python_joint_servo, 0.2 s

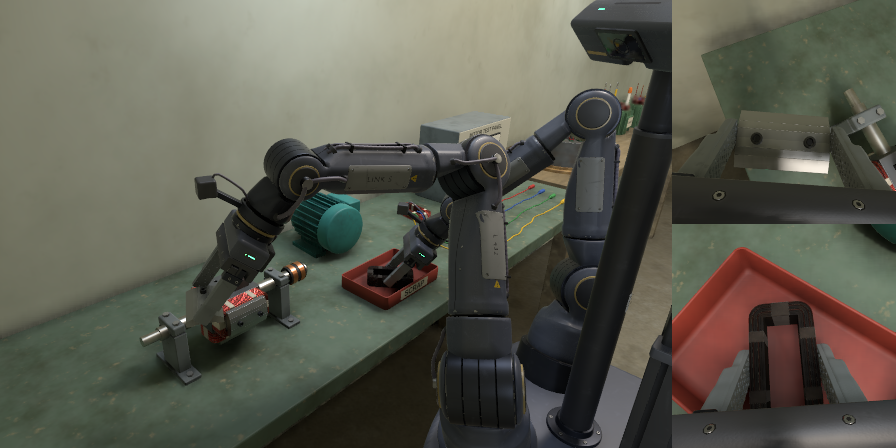R joints -32 16 -12 126 -10 11 166, 433 -45 25, 47 39 -79, 63 -77 0, 55. L joints -59 52 -135 100 39 60 169, 363 470 225, 29 53 -79, 88 -48 0, 80. Torso joints 318. Base. Camera -178 744 599, 65 -64 -41, -70 -71 1
right.servo_j([-0.564, 0.276, -0.211, 2.193, -0.170, 0.185, 2.900])
right.gripper.move(0.055)
left.servo_j([-1.033, 0.909, -2.348, 1.739, 0.680, 1.055, 2.943])
left.gripper.move(0.080)
torso.move(0.318)
base.move(0.000, 0.000, 0.000)

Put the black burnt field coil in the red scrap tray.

right.servo_j([-0.563, 0.275, -0.211, 2.195, -0.171, 0.183, 2.899])
right.gripper.move(0.074)
left.servo_j([-1.033, 0.910, -2.349, 1.738, 0.680, 1.056, 2.943])
left.gripper.move(0.070)
